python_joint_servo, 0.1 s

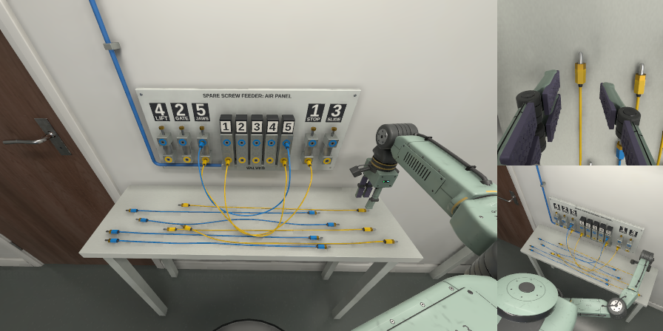R joints 79 102 -93 76 99 -90 89, 685 -409 69, 0 -7 -100, -100 4 0, 40. Torso joints 597. Base. Head 0 38. Camera 242 0 560, 79 0 -61, 0 -100 0
arm.servo_j([1.380, 1.781, -1.629, 1.334, 1.721, -1.562, 1.561])
arm.gripper.move(0.040)
torso.move(0.597)
base.move(0.000, 0.000, 0.000)
head.move(0.000, 0.661)

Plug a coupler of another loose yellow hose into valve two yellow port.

arm.servo_j([1.383, 1.763, -1.637, 1.356, 1.705, -1.547, 1.579])
arm.gripper.move(0.021)
